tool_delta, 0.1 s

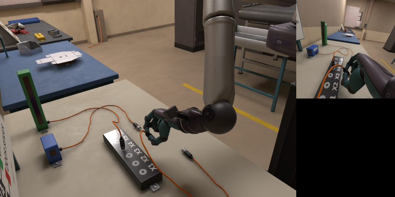R -27 414 526, -58 82 4, -32 -28 90, 3, tips 17 34 106, 18 58 108, 6 45 63, -10 43 56, -22 41 51. Base. Camera 501, -3 48 88, 100 6 0

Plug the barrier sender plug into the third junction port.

R515503514497520514497t501510495i502490494m500500500r500500500l501499500 B500500500
